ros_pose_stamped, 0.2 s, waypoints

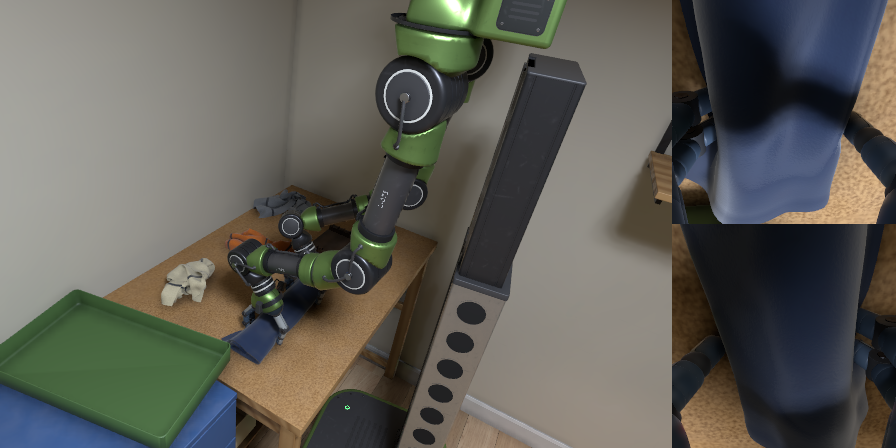R 342 -37 19, 1 0 -100, 99 -13 1, 85, tips 0 -51 145, 12 52 147, -12 51 146. L 367 162 20, 1 0 -100, -99 14 -1, 79, tips 0 48 145, 12 -48 147, -12 -47 146. Base. Camera -36 956 939, 25 -81 -52, -92 -37 13
right_pose: {position: {x: 0.3423, y: -0.0373, z: 0.0195}, orientation: {x: 0.753, y: 0.658, z: 0.004, w: 0.003}}
right_gripper: {position: 0.0853}
right_thumb: {thumb_x: 0.0000, thumb_y: -0.0510, thumb_z: 0.1454}
right_index: {index_x: 0.0115, index_y: 0.0520, index_z: 0.1467}
right_middle: {middle_x: -0.0115, middle_y: 0.0508, middle_z: 0.1464}
left_pose: {position: {x: 0.3673, y: 0.1616, z: 0.0195}, orientation: {x: -0.656, y: 0.754, z: -0.003, w: 0.001}}
left_gripper: {position: 0.0785}
left_thumb: {thumb_x: 0.0000, thumb_y: 0.0480, thumb_z: 0.1455}
left_index: {index_x: 0.0115, index_y: -0.0478, index_z: 0.1466}
left_middle: {middle_x: -0.0115, middle_y: -0.0474, middle_z: 0.1465}
base: {forward: 0.0000, left: 0.0000, turn_left: 0.000}

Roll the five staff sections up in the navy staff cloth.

right_pose: {position: {x: 0.3389, y: -0.0373, z: 0.0196}, orientation: {x: 0.753, y: 0.658, z: 0.004, w: 0.003}}
right_gripper: {position: 0.0783}
right_thumb: {thumb_x: 0.0000, thumb_y: -0.0481, thumb_z: 0.1454}
right_index: {index_x: 0.0115, index_y: 0.0477, index_z: 0.1467}
right_middle: {middle_x: -0.0115, middle_y: 0.0466, middle_z: 0.1464}
left_pose: {position: {x: 0.3639, y: 0.1618, z: 0.0190}, orientation: {x: -0.656, y: 0.754, z: -0.002, w: 0.001}}
left_gripper: {position: 0.0780}
left_thumb: {thumb_x: 0.0000, thumb_y: 0.0486, thumb_z: 0.1455}
left_index: {index_x: 0.0115, index_y: -0.0462, index_z: 0.1467}
left_middle: {middle_x: -0.0115, middle_y: -0.0464, middle_z: 0.1465}
base: {forward: -0.0001, left: 0.0000, turn_left: 0.000}
